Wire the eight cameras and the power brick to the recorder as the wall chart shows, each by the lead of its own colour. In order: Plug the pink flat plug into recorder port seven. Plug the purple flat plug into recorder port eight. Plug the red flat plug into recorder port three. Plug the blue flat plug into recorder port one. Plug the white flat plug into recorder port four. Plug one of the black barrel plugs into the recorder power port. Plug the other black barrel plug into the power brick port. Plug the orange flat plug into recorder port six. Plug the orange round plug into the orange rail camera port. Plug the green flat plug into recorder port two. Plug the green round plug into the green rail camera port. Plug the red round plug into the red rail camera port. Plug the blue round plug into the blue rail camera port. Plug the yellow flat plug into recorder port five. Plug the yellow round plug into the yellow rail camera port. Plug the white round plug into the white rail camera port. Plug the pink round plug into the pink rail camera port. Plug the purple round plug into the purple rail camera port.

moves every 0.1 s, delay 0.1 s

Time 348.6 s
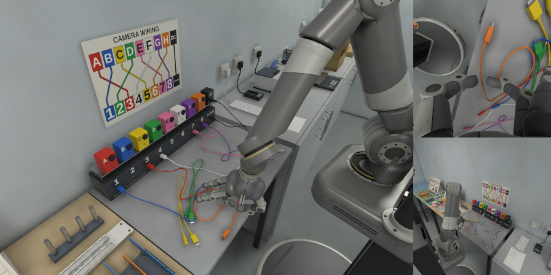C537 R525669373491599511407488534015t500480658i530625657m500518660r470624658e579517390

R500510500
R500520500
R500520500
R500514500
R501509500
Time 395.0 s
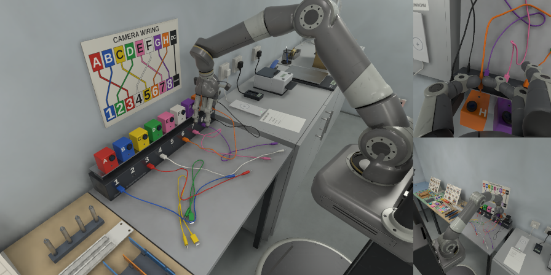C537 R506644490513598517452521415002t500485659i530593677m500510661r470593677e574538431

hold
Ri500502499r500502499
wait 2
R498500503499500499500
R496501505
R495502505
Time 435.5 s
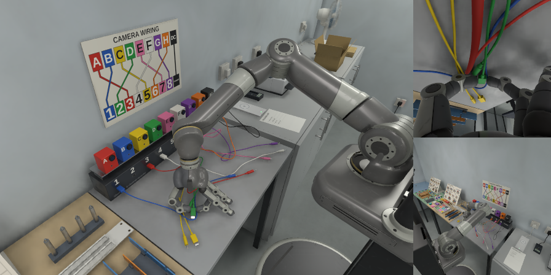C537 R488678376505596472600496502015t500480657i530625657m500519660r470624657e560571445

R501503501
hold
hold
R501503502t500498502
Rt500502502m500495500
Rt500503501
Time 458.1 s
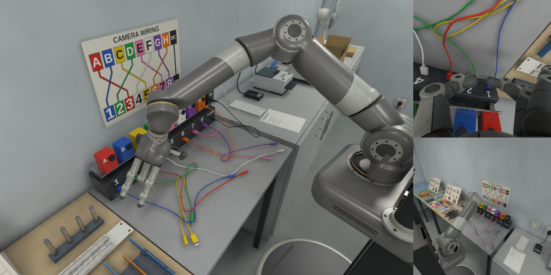C537 R455652393475597500481495402016t500479658i530624657m500519660r470622660e559547425

R523496486501465497500
R522499487501464498500e508506516
R523501486501463497500e506509516
R522502488501463497500
R521504487501463498500
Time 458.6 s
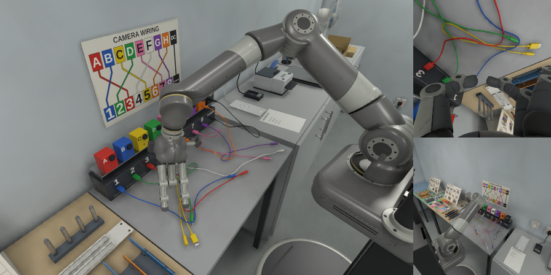C537 R468651385484598489548498413016t500479658i530623658m500519660r470622660e563549433

R521506486501463498500i500502498
R522509485501463498500
R522514484502464498500
R521522483502466499500e491514502
R519529483501470499500
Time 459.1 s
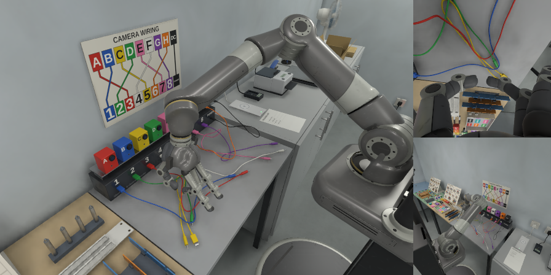C537 R481656377497599485594498466016t500479658i530623659m500519660r470622660e561554435

R514530487501477499500
R508527492501484500500
R505522495500491500500
R502516498
R501509500
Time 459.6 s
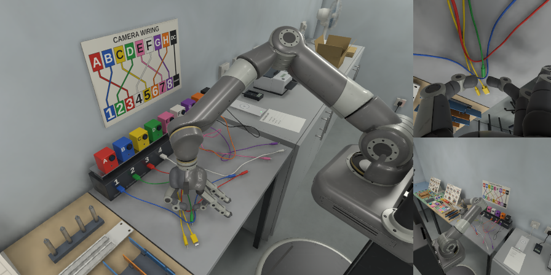C537 R486671371503599486600497499016t500479658i530623659m500519660r470622660e556561435

hold
hold
hold
hold
R499505498500495500500
R499511496500491499500
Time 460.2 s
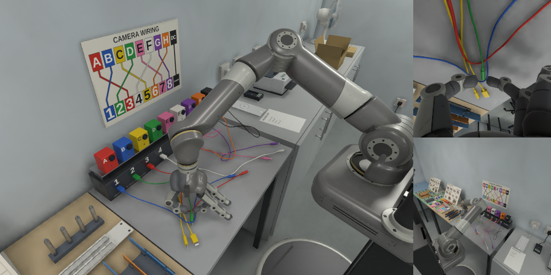C537 R487672371502599486600497499016t500479658i530623659m500519660r470622660e556562434

R500512496500494499500
R500510499
R500507501
R500506501
R500505500
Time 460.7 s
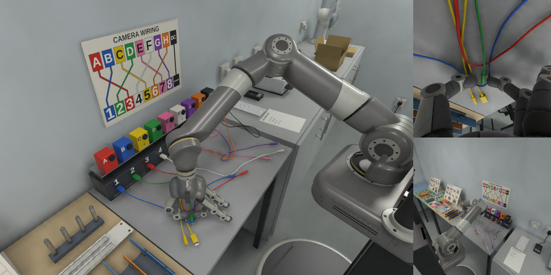C537 R486678370504599486600496507016t500479658i530623659m500519660r470622660e553565434

R500504499
hold
hold
R501502500t500499501
hold
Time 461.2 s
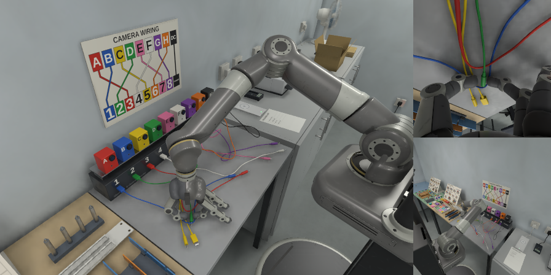C537 R486679370504599487600497507015t500480657i530623659m500519660r470622660e553565434

hold
Rt500504501i500502498m500495500r500503497
hold
Rm500495500
Rt500501500m500495500
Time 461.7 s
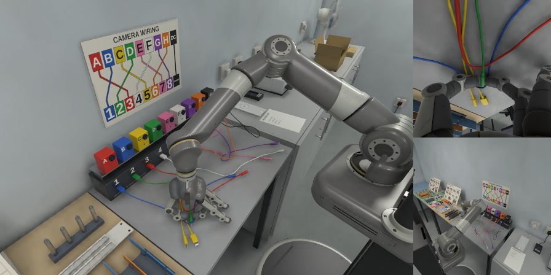C537 R486679370504599486600497507009t500482658i530622659m500515660r470621660e553565434

Rt500498500m500495500
Rt500498500m500495500
Rm500495500
Rm500495500
Rt500500501m500499500
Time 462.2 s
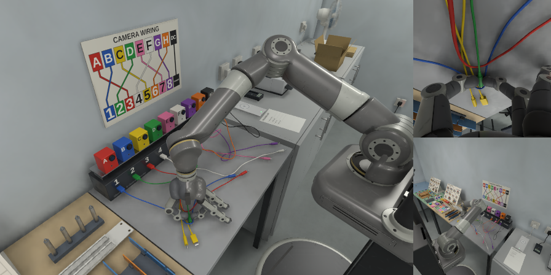C537 R486679370504599486600497507005t500481657i530622659m500509660r470621661e553565434

Rt500504499i500501499m500495497r500503498
Ri500499501m500495497r500500499
Ri500498502r500499501
R501500501t500504499i500498502m500494497r500495504
R501498502i500497502m500493496r500492506
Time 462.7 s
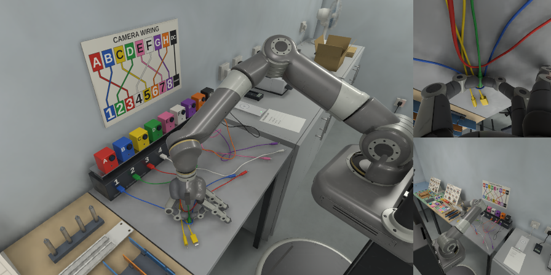C537 R486679370504599487600497507003t500482657i530620661m500509660r470620661e553565434

R501496504t500505498i500496503m500492496r500494504
R501496506t500506497i500497502m500491495r500494504
R500495508i500499500r500493505
R499494509t500507497i500501499m500490494r500492505e504500506
R499492508t500508497i500502499m500489494r500492505
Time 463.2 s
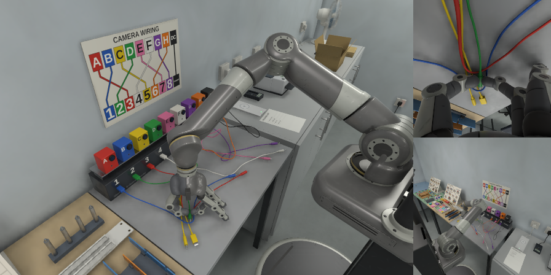C537 R486676374504599486600497507003t500482658i530610669m500509660r470609669e555564436

R500489506
R500485503t500508496i500502499m500487493r500495503
R500482502t500508495i500499500m500486491r500495503
R500483501t500510495i500498502m500485491r500494503
R500486500
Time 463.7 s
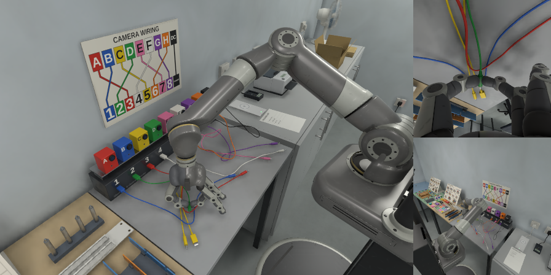C537 R486668376504599486600497506003t500483658i530608670m500509661r470601673e558560436

R500491500i500500499m500484490r500496502
R500496500t500510494i500499501r500496502
Ri500495503
Ri500493504
Ri500496502
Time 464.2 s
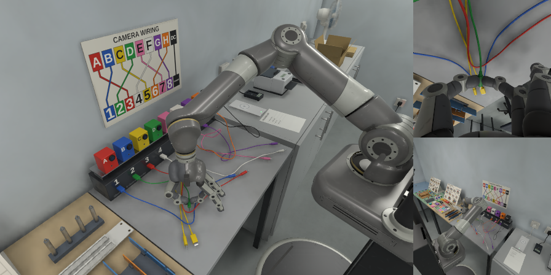C537 R486666376504599486600497507002t500483659i530605672m500509661r470596676e559558436

R501500500i500497502r500499500
Ri500497502
R500496501500502500500t500513492i500498501m500479486r500501499
R499490503501507500500t500514491i500501499m500478485r500503498
R498483507501514499500t500515491m500477484r500504498
R497477510501519499500i500501499m500476484r500504499
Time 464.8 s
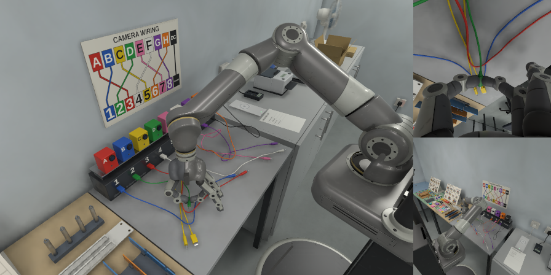C537 R486663377504599487600496499002t500483659i530602674m500509661r470596675e561555436

R496475514500523498500t500516490m500476483e513488503
R496475517498526497500
R495478519497527495500t500517489i500497501m500475481r500499500
R494482519496527494500
R494486519494527494500i500496502m500473480r500498500
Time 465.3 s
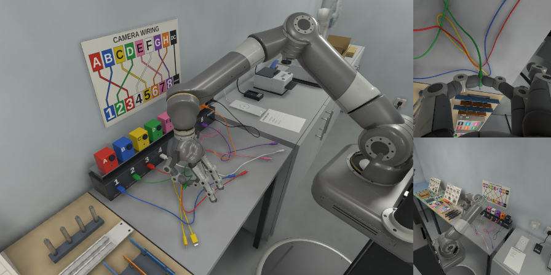C537 R484650385503598483588489453002t500483659i530600674m500509661r470599674e567550437

R494487521494527494500
R495487522494527493500t500518488i500497501m500472479r500498501
R494488522494527493500
R494490522494527494500t500519487i500498501r500498501e508505511
R494492524494527494500
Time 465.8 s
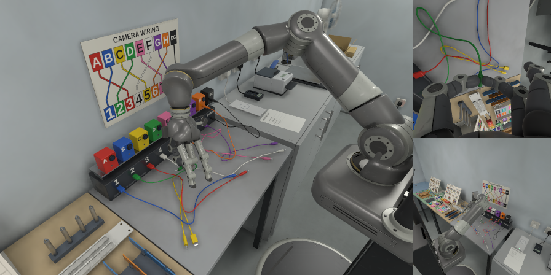C537 R480643397502595470549473417002t500483659i530596675m500509661r470597675e571551442

R493494525492526495500
R493496525490525498500
R493498526489525501500
R493500527488526501500i500499500r500499501
R493502526487526501500
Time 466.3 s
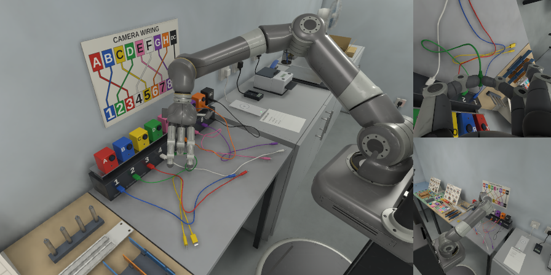C537 R476640411488589456503456410002t500483659i530596676m500509661r470596675e580555451

R492503525487525502500
R491503524488525502500
R489503524489524502500
R487504521491520502500
R486505519493515503500
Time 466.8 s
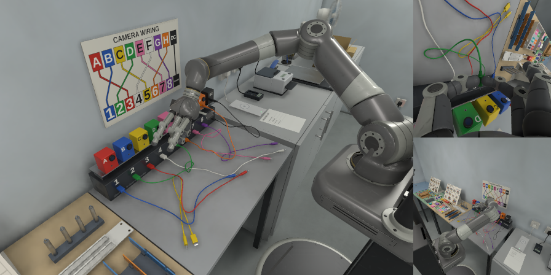C537 R470642424463577448465437431002t500483659i530595676m500509661r470595676e590561460

R486504516496510503500
R487503512497508502500
R491502507498505502500
R496501503
R499500501500501501500
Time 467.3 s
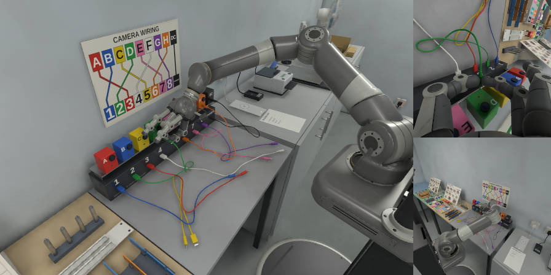C537 R463643431453572449457431442002t500483659i530595676m500509661r470595676e590565462

hold
hold
hold
R496500504500499500500
R493500508500498500500
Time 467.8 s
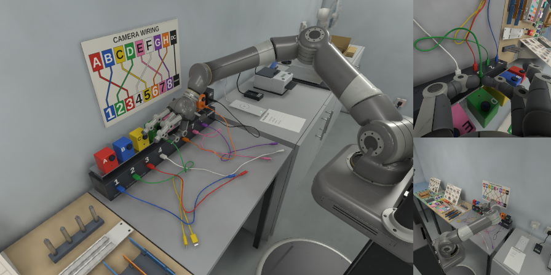C537 R462643432452572449457430442002t500483659i530595676m500509661r470595676e590566462

R493501507
R495500505
R496500503
R496500502
R495500503
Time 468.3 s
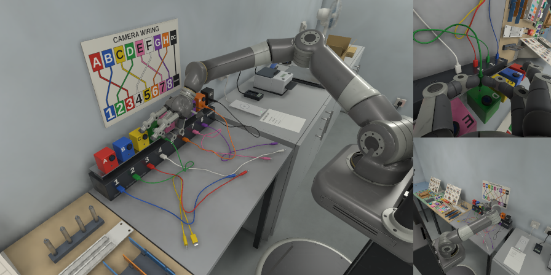C537 R459643434453572448458430442002t500483659i530595676m500509661r470595676e587568462

R496500504
hold
hold
hold
R496500503
R494500505
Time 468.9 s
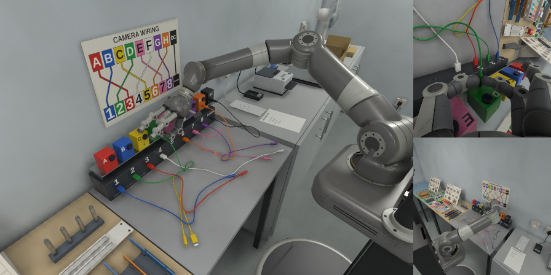C537 R458643435453572448458430442002t500483659i530595676m500509661r470595676e585569462

R494500505
R493500506
R492499507
R491499508
R492500507
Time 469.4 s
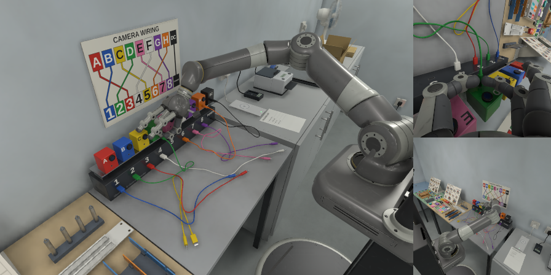C537 R456643436454572448457430442002t500483659i530595676m500508661r470595676e583570461

hold
hold
hold
R498499503
R500499501t500514491m500478485
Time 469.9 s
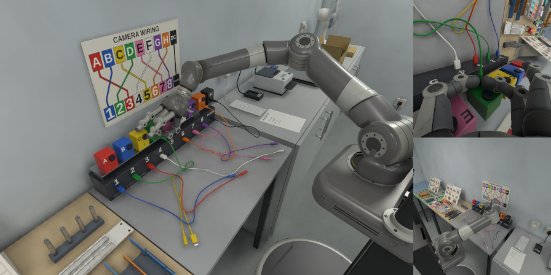C537 R456643436453572448457430442002t500483659i530595676m500508661r470595676e583570461

R501500501t500505497m500492495
Rt500499500m500501500
Rt500498500m500502500
Rt500496500m500503500
Rt500495500m500504500
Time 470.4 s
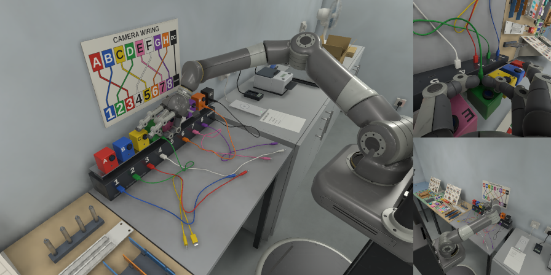C537 R456643437453572449458430442005t500482659i530595676m500510661r470595676e584570461

R500500499t500495500i500514493m500510499r500515492
R500499498t500498499i500517491m500508499r500517491
Rt500500499i500521488r500521487
Ri500517488m500502500r500515489
R502501500t500501500i500513490r500513490
